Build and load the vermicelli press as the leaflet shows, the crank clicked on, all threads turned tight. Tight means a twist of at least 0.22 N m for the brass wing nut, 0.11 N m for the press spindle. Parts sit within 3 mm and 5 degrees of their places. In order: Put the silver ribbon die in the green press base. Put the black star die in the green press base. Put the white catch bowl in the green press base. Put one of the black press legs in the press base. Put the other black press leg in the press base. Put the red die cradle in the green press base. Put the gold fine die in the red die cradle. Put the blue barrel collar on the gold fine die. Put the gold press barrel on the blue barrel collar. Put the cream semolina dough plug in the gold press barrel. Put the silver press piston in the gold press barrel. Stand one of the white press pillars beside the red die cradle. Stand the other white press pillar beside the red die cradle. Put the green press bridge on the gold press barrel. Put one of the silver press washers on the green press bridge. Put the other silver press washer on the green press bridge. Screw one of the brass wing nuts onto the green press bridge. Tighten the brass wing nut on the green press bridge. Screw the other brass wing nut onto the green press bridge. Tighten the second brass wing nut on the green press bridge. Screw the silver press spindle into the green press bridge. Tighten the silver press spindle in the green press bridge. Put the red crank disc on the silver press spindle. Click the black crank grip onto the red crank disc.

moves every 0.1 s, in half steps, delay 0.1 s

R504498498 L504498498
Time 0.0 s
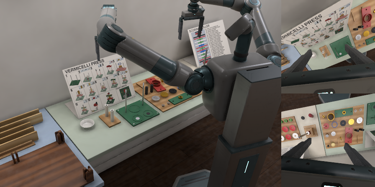C535 R581684683500600500406500466128e665629672 L460690613500600500594500535128e472622528

B499503504
B497512514
B493524528
B490536542
B487545554
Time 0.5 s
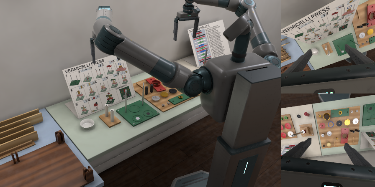C535 R569685678499600499408499460128e655629670 L452689600500600499592501540128e469622519

B484553563
R498498496 L498498496 B481558569
B480561573
B480560574
B481558571
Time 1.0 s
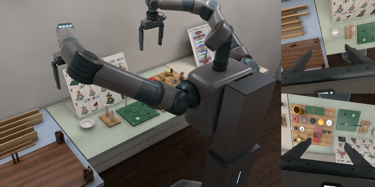C535 R512684637500600500421500439128e602629654 L418690534501600500579500561128e456622463

B483553564
B486546556
B489537545
B493526532
B496514518
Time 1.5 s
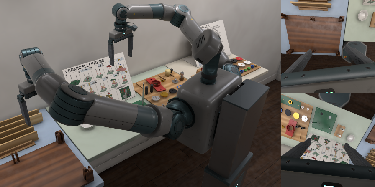C535 R475684595501600501435501424128e556629628 L404690474501600501565499576128e456622410

hold
hold
hold
hold
hold
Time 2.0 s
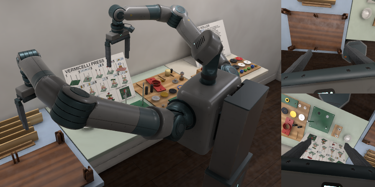C535 R472685593500600500436500423128e550629624 L404689470500600500563500577128e457622403

hold
hold
hold
R516508509500508500460
R526520513500520500460 L503498500
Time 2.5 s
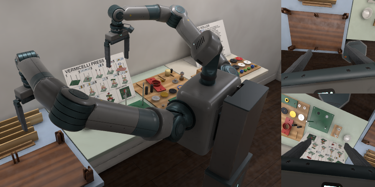C535 R472684591500600500436500423128e550629624 L404690469500600500563500577128e457622402

R545538525500536500460
R561552537500550500482
R579566550500562500500
R587574555499570501500e580522557
R593580558499574501500e587524555
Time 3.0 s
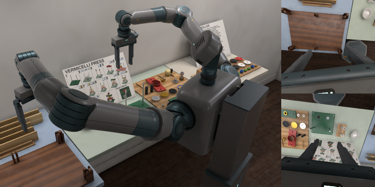C535 R482694598500600501416500446071e559632631 L404690469500600500563500577128e457622402

R595580557500574500500e589524551
R595580557499576499500e589530548
R593582555499576499500e587532544
R593584558499576499500
R592586557500576500500
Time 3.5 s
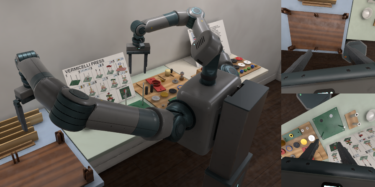C535 R501711610500600500400500496071e578637642 L404690469500600500563500577128e457622402

R587590553500570500500
R582596550500564500500
R576602545500560500500e565550527
R571606543500558500500e562552524
R570608542500556500500e558552520
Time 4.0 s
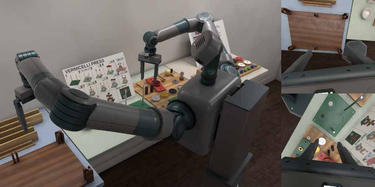C535 R517731621500600500410500543071e595646649 L404690469500600500563500577128e457622402

R568610541500554500500
R558608534500544500500
R545602525500534500500
R526584516500520500500
R515564508
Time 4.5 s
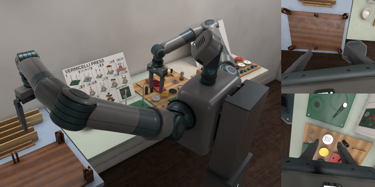C535 R529753628500600500429500570071e605657653 L404690470500600500563500577128e457622402

R506538503500504500500
R503518500
hold
hold
hold
hold
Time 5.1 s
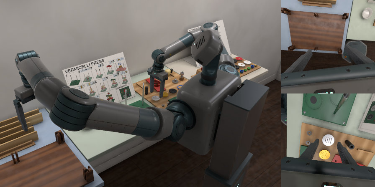C535 R530760628500600500431500572071e606662654 L404690469500600500563500577128e457622402

hold
R501496499
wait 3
R501516499e489504501
R500532497e483508501
R500542497e482516502
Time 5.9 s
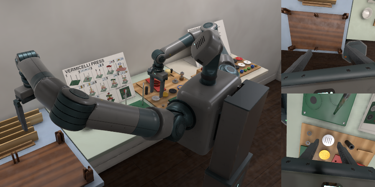C535 R530761628500600500431500572071e605662654 L404690469500600500563500577128e457622402

R501538496
R503526497
hold
hold
R503500500501500501476
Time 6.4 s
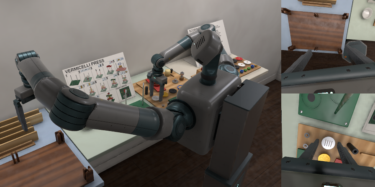C535 R529767628500600500431500572071e603665654 L404690470500600500563500577128e457622402

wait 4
R501498499500500500494
hold
hold
R501480501
R501462499
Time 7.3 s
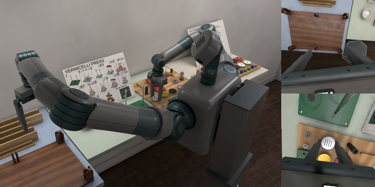C535 R529767628500600500431500572053e603665654 L404690469500600500563500577128e457622402

R502442483
R500432459
R498440422e470462491
R495454390500502500500e444464490
R490472369e417470487
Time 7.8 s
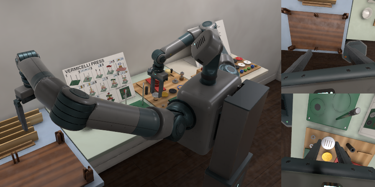C535 R529756620499600500431499572053e603660653 L404690470500600500563500577128e457622402

R481484361499502499500e394476482
R468496360499502499500e370484473
R453506365e355494466
R434516377497502500500e348506456
R414526392497502500500e349516449
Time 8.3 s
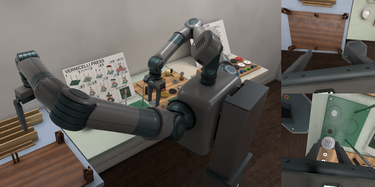C535 R522754593500600501432500573053e581655649 L404690469500600500563500577128e457622403

R400532417499502501500
R397534441499502501500
R418534463
R445536480
R474526493
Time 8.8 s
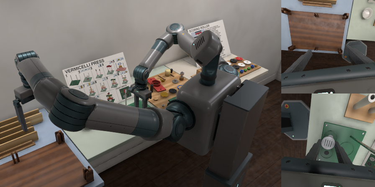C535 R503761578501600500433501574053e554659639 L403690469500600500563500577128e457622402

hold
hold
R501500501
hold
hold
hold
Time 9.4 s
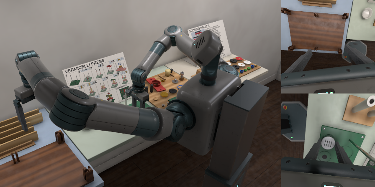C535 R501764577500600500433500574053e551662638 L404690469500600500563500577128e457622402

hold
R504498501
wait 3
R503506500
R503514500
R503520500
R501520501
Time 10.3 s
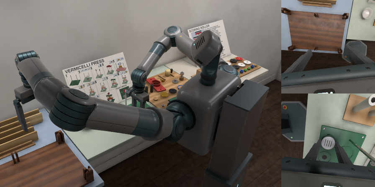C535 R501765578500600500433500574053e551663638 L404690469500600500563500577128e457622402

R501514501
hold
hold
hold
R501498499500502500513
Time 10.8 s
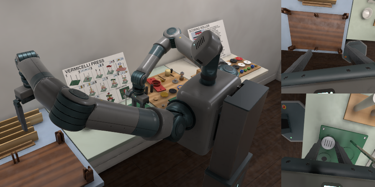C535 R501768578500600500433500574053e550665638 L404690469500600500563500577128e457622402

hold
hold
hold
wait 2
R503482500
R504462501e507472501
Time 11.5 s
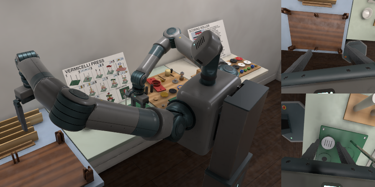C535 R501768578500600500434500575066e550665638 L404690469500600500563500577128e457622402

R507432507e519450503
R515408516e534434507
R528392531
R540382545500500500506
R548380554
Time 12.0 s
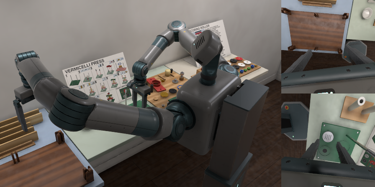C535 R503755580500600500434500575066e555655639 L404690469500600500563500577128e457622402

R551380560500502500500
R552382561e604440519
R554386563e607444516
R561406572
R569432585501502499500
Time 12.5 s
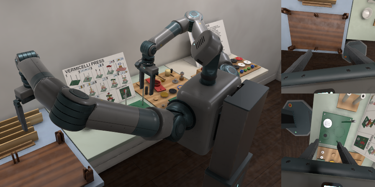C535 R513728593499600500434500575072e577642644 L404690469500600500563500577128e457622402

R578480596
R581522598500504500500e616542530
R581554598e610556528
R579568594e609562523
R578574593501502499500e603564518
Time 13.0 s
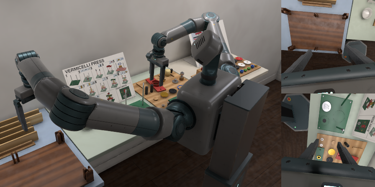C535 R528728612499600500436500577072e602646650 L404690470500600500563500577128e457622402

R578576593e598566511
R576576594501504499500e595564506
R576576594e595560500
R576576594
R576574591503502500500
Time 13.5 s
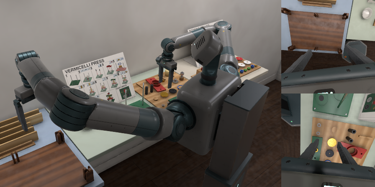C535 R544744632500600499437500578072e623659652 L404690470500600500563500577128e457622402

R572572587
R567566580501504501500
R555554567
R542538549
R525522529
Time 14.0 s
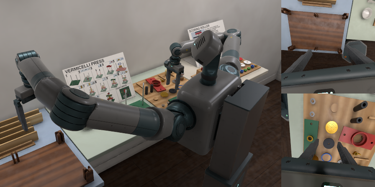C535 R557758648499600499438500579072e640669650 L404690470500600500563500577128e457622403

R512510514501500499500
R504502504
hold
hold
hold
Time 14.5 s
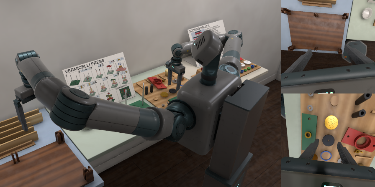C535 R559760651500600500439500579072e642671649 L404690470500600500563500577128e457622403

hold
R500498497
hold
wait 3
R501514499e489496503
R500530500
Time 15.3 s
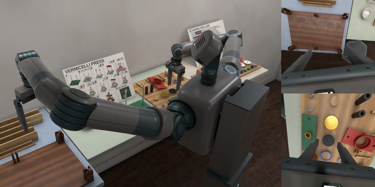C535 R559760651500600500439500579072e642671649 L404690470500600500563500577128e457622403

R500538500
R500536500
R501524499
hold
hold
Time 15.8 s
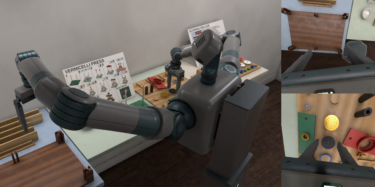C535 R559766651500600500439500579072e640672650 L404690470500600500563500577128e457622402

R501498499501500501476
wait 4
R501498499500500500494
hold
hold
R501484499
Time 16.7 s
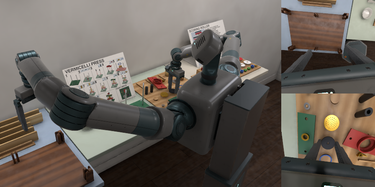C535 R559767651500600500439500579053e640672650 L404690470500600500563500577128e457622402

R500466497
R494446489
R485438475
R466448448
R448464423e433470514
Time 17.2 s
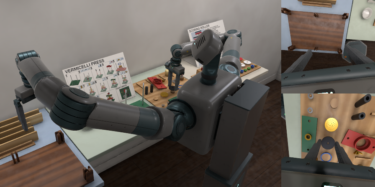C535 R557759649499600500439499579053e641671650 L404690470500600500563500577128e457622402

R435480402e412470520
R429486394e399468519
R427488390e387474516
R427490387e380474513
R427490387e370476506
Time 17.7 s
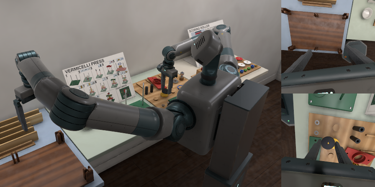C535 R544755629500600501439499579053e624665653 L404690470500600500563500577128e457622403

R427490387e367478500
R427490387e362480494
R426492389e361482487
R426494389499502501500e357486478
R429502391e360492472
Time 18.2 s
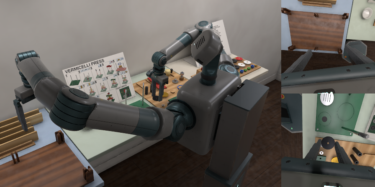C535 R528753606500600501439499579053e597660653 L404690469500600500563500577128e457622403

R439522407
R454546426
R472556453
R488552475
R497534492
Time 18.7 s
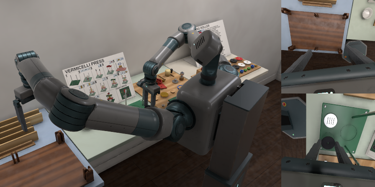C535 R517760590500600501439500580053e572662648 L403690469500600500563500577128e457622402

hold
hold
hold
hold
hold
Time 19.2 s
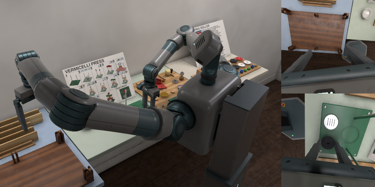C535 R516764589500600500439500580053e570665648 L404690469500600500563500577128e457622402

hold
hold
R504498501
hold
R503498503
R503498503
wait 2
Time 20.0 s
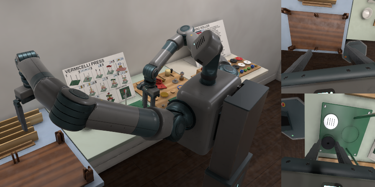C535 R517764590500600500439500580053e571665648 L404690469500600500563500577128e457622402

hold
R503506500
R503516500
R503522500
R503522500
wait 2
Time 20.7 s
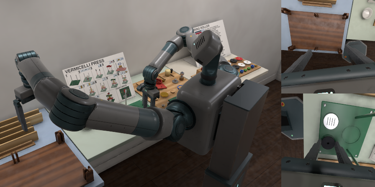C535 R517767590500600500439500580053e570668648 L404690469500600500563500577128e457622402

hold
hold
R503500500500500500513
hold
hold
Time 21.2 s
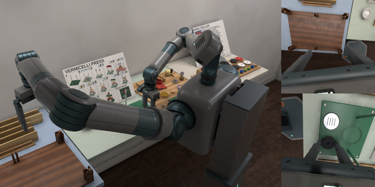C535 R517768590500600500439500580066e570668648 L404690469500600500563500577128e457622402

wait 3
R503482500e501482499
R500462500
R494430497
R487408494
R470390489
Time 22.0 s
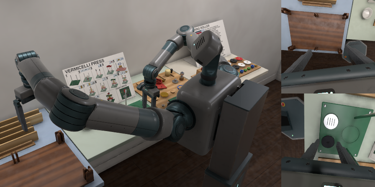C535 R516763590500600500439499580066e571664648 L404690469500600500563500577128e457623402

R454382482500500500532e475426474
R441378479e466420466
R435378476
R434380475
R429384473
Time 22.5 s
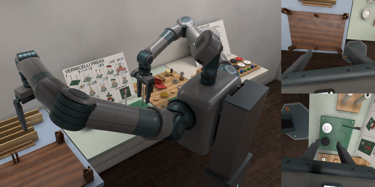C535 R507740587500600500440499580071e567649643 L404690469500600500563500577128e457622402

R417406470
R399436465499498499500
R389480461e404496439
R383518459
R385550460
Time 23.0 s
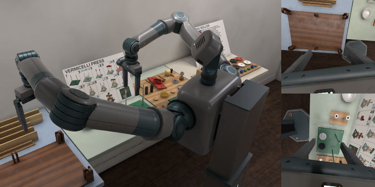C535 R488722580501600500439501579098e554641633 L404690469500600500563500577128e457622402

R388566463
R391574463
R391578463
R391578463
R391580463502500504500
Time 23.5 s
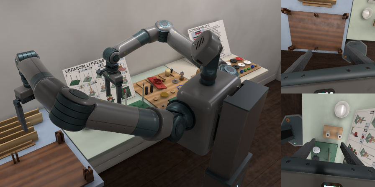C535 R465735572502600499439501579098e533651620 L404690469500600500563500577128e457622403

R391580463
R394578462
R398574466
R407568469
R424556474
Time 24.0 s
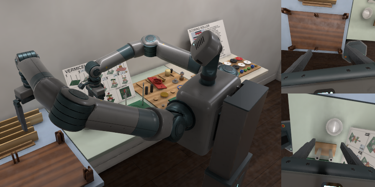C535 R442750564501600500439501579098e516665603 L404690469500600500563500577128e457622402

R444542481
R468526490
R486512498
hold
hold
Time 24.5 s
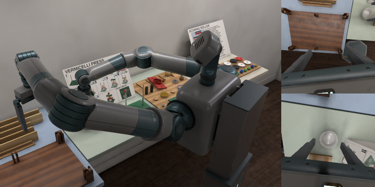C535 R430759560501600500439501579098e509674590 L404690469500600500563500577128e457622403

hold
hold
R503510500500498500500
R501522499
R501536499
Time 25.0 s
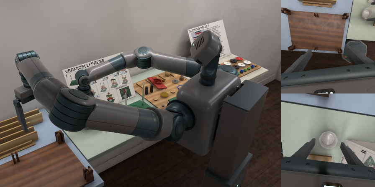C535 R430760560500600500438500579098e509674590 L404690469500600500563500577128e457622402

R500542497
R501540499
R501532499
R503518500
hold
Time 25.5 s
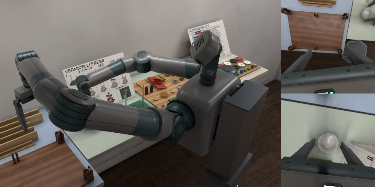C535 R430768560500600500438500579098e508680589 L404690469500600500563500577128e457622403

hold
R504498501500500500477
hold
R503498500
hold
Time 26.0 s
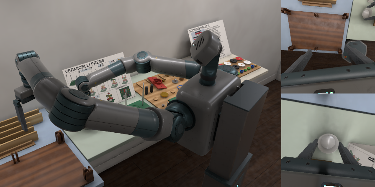C535 R430768560500600500438500579078e508681588 L404690469500600500563500577128e457622402

hold
R503498500500500500496
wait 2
R503482500
R504462501
R504436501
R509418502
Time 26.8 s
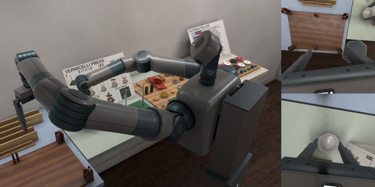C535 R430765560501600500438500579078e508679588 L403690469500600500563500577128e457622403

R525410512e517436526
R545408525
R568412541
R586412551
R596412558
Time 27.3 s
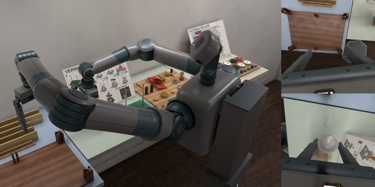C535 R437748564500600500438500579078e512666597 L404690469500600500563500577128e457622402

R602412560
R603412559
R602412560
R602412560
R602416560
